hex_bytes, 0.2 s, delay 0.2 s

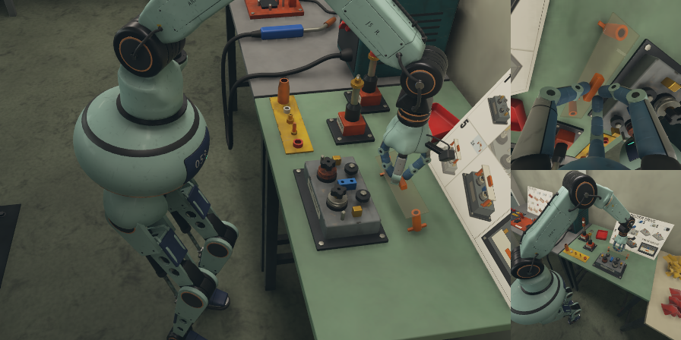R 298 746 786, 0 100 -1, -99 0 -15, 12, tips 0 -19 145, 9 8 143, -9 8 143. Base. Camera 828, 0 68 73, 100 0 0

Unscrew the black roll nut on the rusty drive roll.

7FF7AF81D800800800BFF80080E7F7800800800800800800800800800
